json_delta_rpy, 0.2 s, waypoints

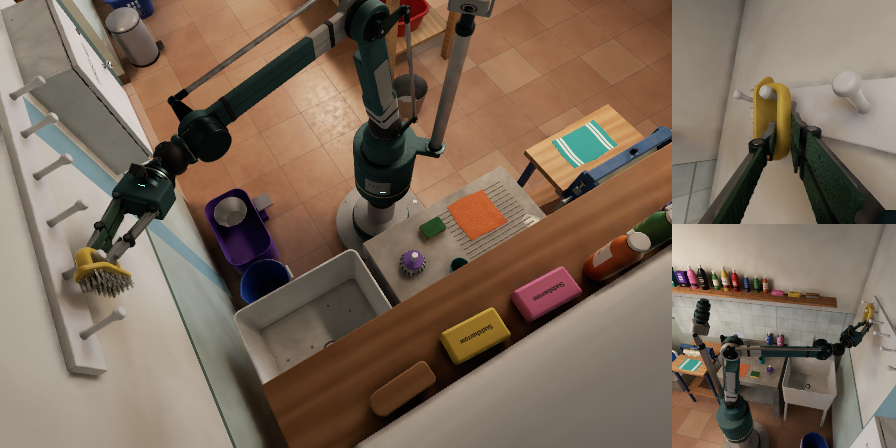R 959 -395 875, 96 7 29, 3 -99 13, 22. Camera 1098 191 1654, -37 -17 -91, -27 96 -7

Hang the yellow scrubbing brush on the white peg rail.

{"arm": {"position": {"x": 0.0, "y": 0.1, "z": -1.0}, "rotation": {"roll": -0.4, "pitch": 0.1, "yaw": 0.0}, "grip": 0.25}}
